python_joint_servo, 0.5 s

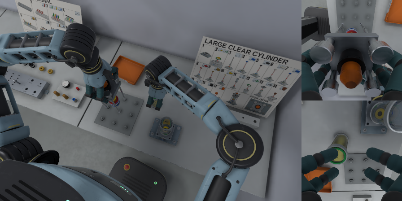R joints 105 10 -106 82 -73 79 62, 476 10 185, -1 -1 -100, -99 -11 1, 38, tips 19 -26 111, 19 28 112, -19 28 113, -19 -29 114. L joints 123 49 -93 117 -61 99 75, 373 157 347, 0 0 -100, 99 11 0, 69, tips 18 42 131, 19 -43 131, -19 -43 131, -19 42 131. Torso joints 709. Base. Camera 212 -122 886, 32 21 -93, 45 -89 -5
right.servo_j([1.825, 0.181, -1.856, 1.436, -1.279, 1.383, 1.081])
right.gripper.move(0.038)
right.move_thumb(0.019, -0.026, 0.111)
right.move_index(0.019, 0.028, 0.112)
right.move_middle(-0.019, 0.028, 0.113)
right.move_ring(-0.019, -0.029, 0.114)
left.servo_j([2.149, 0.860, -1.631, 2.037, -1.065, 1.732, 1.316])
left.gripper.move(0.069)
left.move_thumb(0.018, 0.042, 0.131)
left.move_index(0.019, -0.043, 0.131)
left.move_middle(-0.019, -0.043, 0.131)
left.move_ring(-0.019, 0.042, 0.131)
torso.move(0.709)
base.move(0.000, 0.000, 0.000)

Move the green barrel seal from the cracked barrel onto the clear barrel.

right.servo_j([1.699, -0.009, -1.887, 1.120, -1.315, 1.342, 0.971])
right.gripper.move(0.025)
right.move_thumb(0.019, -0.022, 0.109)
right.move_index(0.019, 0.022, 0.109)
right.move_middle(-0.019, 0.021, 0.108)
right.move_ring(-0.019, -0.021, 0.109)
left.servo_j([2.154, 0.857, -1.627, 2.033, -1.059, 1.737, 1.318])
left.gripper.move(0.054)
left.move_thumb(0.018, 0.010, 0.124)
left.move_index(0.019, 0.006, 0.115)
left.move_middle(-0.019, 0.006, 0.115)
left.move_ring(-0.019, -0.006, 0.116)
